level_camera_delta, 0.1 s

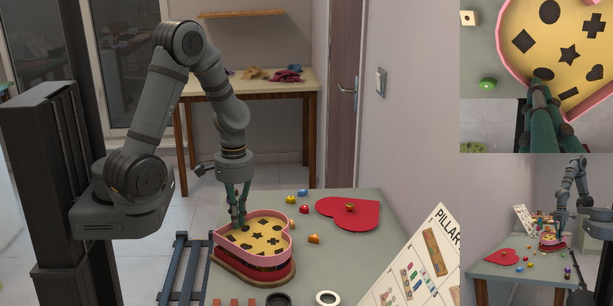R -16 618 1016, 0 100 1, 67 1 -74, 8. Base. Camera 696, -2 38 92, 100 6 0

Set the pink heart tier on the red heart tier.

R501506500499500499492 B500500500
